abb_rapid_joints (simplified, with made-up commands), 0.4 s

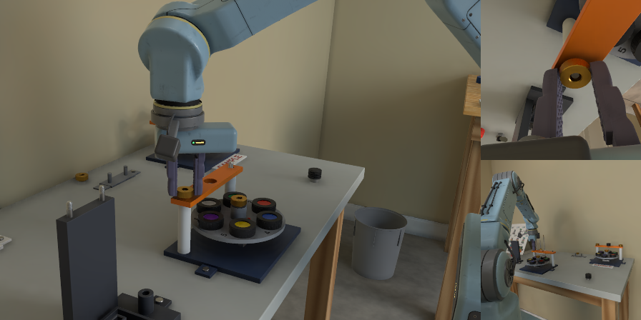R joints -39 43 -10 79 -12 69 61, 562 328 111, 1 -1 -100, -79 -61 0, 23. Torso joints 506. Base. Camera 224 867 367, 39 -86 -32, -90 -43 5
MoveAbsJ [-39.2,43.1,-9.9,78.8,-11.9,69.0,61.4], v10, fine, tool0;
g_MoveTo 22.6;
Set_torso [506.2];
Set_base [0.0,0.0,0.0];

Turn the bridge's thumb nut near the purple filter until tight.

MoveAbsJ [-41.5,43.3,-14.5,79.2,-8.0,68.7,75.8], v50, fine, tool0;
g_MoveTo 13.1;
Set_base [-0.1,0.0,0.0];
